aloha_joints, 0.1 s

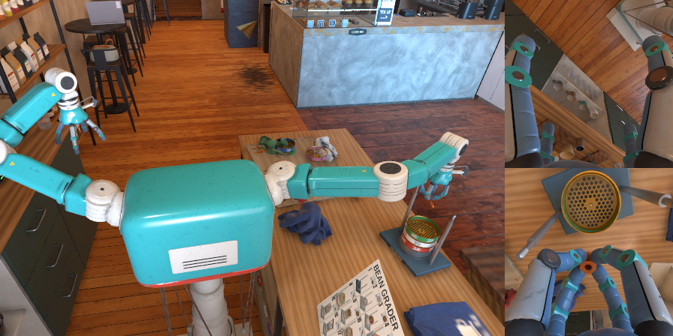R joints 96 139 -105 57 -79 96 -8, 2 -819 298, 1 1 -100, -56 83 0, 12, tips 0 -12 123, 12 0 122, 0 13 123, -14 0 123. L joints 103 92 -61 108 -57 115 -42, 332 374 462, 0 0 -100, 0 -100 0, 126, tips 0 73 123, 73 0 123, 0 -73 123, -73 0 123. Torso joints 537. Base. Camera -758 7 1073, 79 -18 -59, -21 -98 2
[1.791, 1.607, -1.071, 1.883, -0.997, 2.003, -0.738, 1.00, 0.000, 0.073, 0.123, 0.073, 0.000, 0.123, 0.000, -0.073, 0.123, -0.073, 0.000, 0.123, 1.683, 2.425, -1.828, 0.999, -1.387, 1.677, -0.142, 0.09, 0.000, -0.012, 0.123, 0.012, 0.000, 0.122, 0.000, 0.013, 0.123, -0.014, 0.000, 0.123, 0.537, 0.000, 0.000, 0.000]

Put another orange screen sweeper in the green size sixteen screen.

[1.792, 1.606, -1.071, 1.882, -0.997, 2.004, -0.738, 1.00, 0.000, 0.073, 0.123, 0.073, 0.000, 0.123, 0.000, -0.073, 0.123, -0.073, 0.000, 0.123, 1.770, 2.406, -2.010, 0.908, -1.357, 1.578, -0.191, 0.00, -0.001, -0.006, 0.120, 0.009, 0.000, 0.120, -0.004, 0.003, 0.118, -0.002, 0.000, 0.117, 0.537, 0.000, 0.000, 0.000]
